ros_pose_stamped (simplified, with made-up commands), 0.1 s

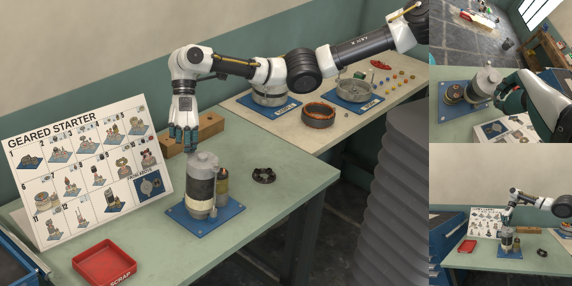R 552 -403 207, 1 0 -100, 42 91 0, 5, tips 15 36 125, 24 56 125, 6 57 126, -10 40 66, -21 39 60. Base. Camera 1197 760 1107, -44 -71 -56, -86 50 5
pose: {position: {x: 0.5516, y: -0.4028, z: 0.2066}, orientation: {x: 0.214, y: 0.977, z: 0.000, w: 0.005}}
gripper: {position: 0.0051}
thumb: {thumb_x: 0.0146, thumb_y: 0.0364, thumb_z: 0.1245}
index: {index_x: 0.0238, index_y: 0.0565, index_z: 0.1251}
middle: {middle_x: 0.0062, middle_y: 0.0566, middle_z: 0.1258}
ring: {ring_x: -0.0097, ring_y: 0.0404, ring_z: 0.0658}
little: {little_x: -0.0211, little_y: 0.0394, little_z: 0.0595}
base: {forward: 0.0000, left: 0.0000, turn_left: 0.000}

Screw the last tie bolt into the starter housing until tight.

pose: {position: {x: 0.5508, y: -0.4039, z: 0.2065}, orientation: {x: 0.302, y: 0.953, z: 0.000, w: 0.004}}
gripper: {position: 0.0000}
thumb: {thumb_x: 0.0156, thumb_y: 0.0444, thumb_z: 0.1225}
index: {index_x: 0.0228, index_y: 0.0505, index_z: 0.1241}
middle: {middle_x: 0.0061, middle_y: 0.0526, middle_z: 0.1238}
ring: {ring_x: -0.0098, ring_y: 0.0403, ring_z: 0.0652}
little: {little_x: -0.0211, little_y: 0.0394, little_z: 0.0585}
base: {forward: -0.0001, left: -0.0001, turn_left: 0.000}
